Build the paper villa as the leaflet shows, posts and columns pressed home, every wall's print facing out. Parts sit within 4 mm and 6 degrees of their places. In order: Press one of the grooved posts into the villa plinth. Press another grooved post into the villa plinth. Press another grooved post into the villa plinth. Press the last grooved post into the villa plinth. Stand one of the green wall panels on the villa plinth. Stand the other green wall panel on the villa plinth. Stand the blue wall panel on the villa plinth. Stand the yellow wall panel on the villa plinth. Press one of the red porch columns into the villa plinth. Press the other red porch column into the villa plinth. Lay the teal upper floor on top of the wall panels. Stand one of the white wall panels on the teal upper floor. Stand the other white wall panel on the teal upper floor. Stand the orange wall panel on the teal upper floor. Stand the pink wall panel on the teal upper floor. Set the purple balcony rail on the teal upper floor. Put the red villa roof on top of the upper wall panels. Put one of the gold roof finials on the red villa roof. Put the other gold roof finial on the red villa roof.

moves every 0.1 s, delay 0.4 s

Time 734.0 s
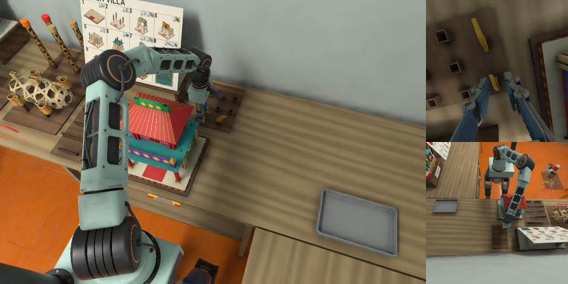C558 R483730423499600500470499405026e440615362

R500498499
R500484500
R500467500
R499451499
R499444498
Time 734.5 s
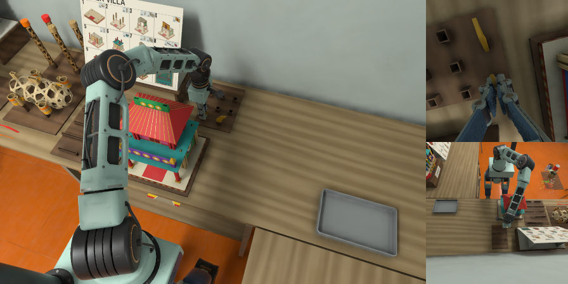C558 R483730423499600500470500405004e440615362

R496440494
R494441488e491468480
R492442484e490468477
R491442482e491468474
R491443481
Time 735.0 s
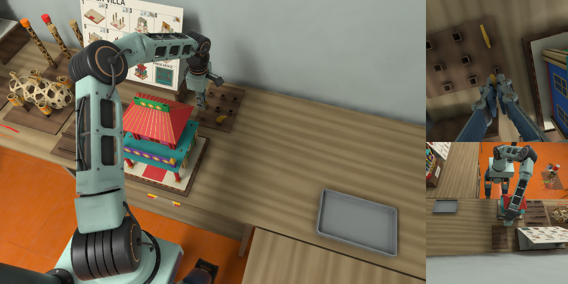C558 R483707422500600500470500405004e437600354

R490443481
R489444480
R488445477
R484452469
R481458462
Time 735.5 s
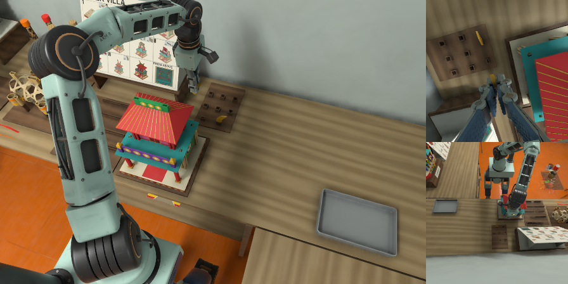C558 R478676413499600501470500405004e432582339

R478465456499500501500e498472449
R477474454
R480496462
R485516473
R492523487
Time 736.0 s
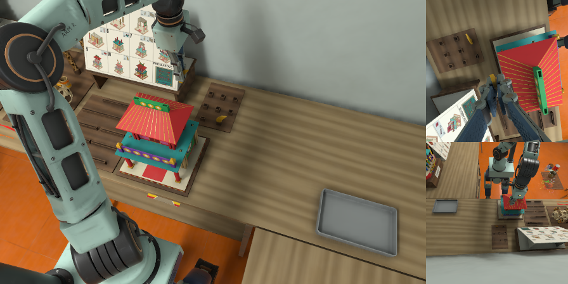C558 R468649397499600501470500405004e430565315

R498519496
R500511500
hold
hold
hold
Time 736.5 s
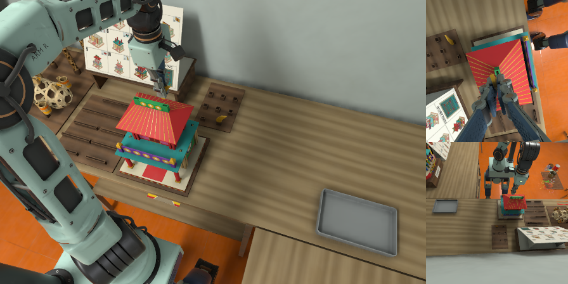C558 R460652382498600499470499405004e432560303

R500505500501500499500
R500509500
R500510501
R500509501
R500508500
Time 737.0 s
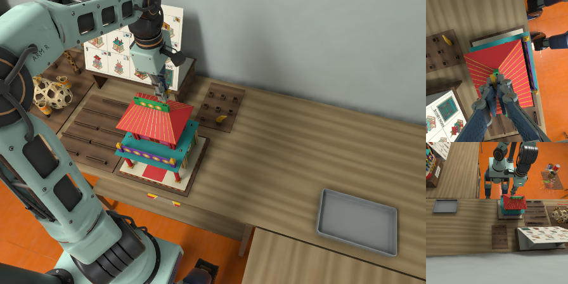C558 R460654382499600500470499405004e431560303

R500507499
R500506500
R500505500
R500504500
R500503500
